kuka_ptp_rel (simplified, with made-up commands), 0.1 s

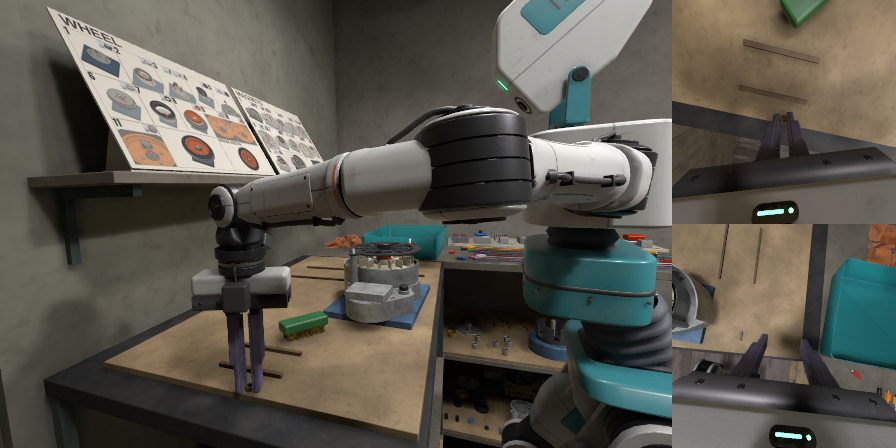R joints 115 76 -86 122 -84 93 -141, 428 -320 1064, 38 5 -93, 14 -99 0, 60. L joints 97 67 -103 76 -86 83 129, 489 495 875, 1 0 -100, -86 -51 -1, 12. Torso joints 329. Base. Camera 154 806 1153, 50 -86 -11, -87 -50 -3

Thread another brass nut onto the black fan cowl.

L: PTP_REL {A1 0.21, A2 0.01, A3 0.09, A4 0.14, A5 -0.01, A6 0.28, A7 0.14}
L: GRIP(0.0)
